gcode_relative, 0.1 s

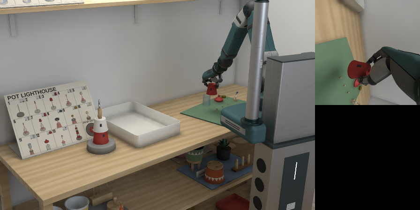R 582 -36 177, 32 -46 -83, 83 56 0, 29, tips 15 16 125, 15 76 126, 7 43 69. Base. Camera -1275 1140 833, 86 -39 -33, -41 -91 0

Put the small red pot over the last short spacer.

G91 G1 X-4.5 Y22.6 Z5.2 A-0.1 B-0.3 C2.9 S14.8
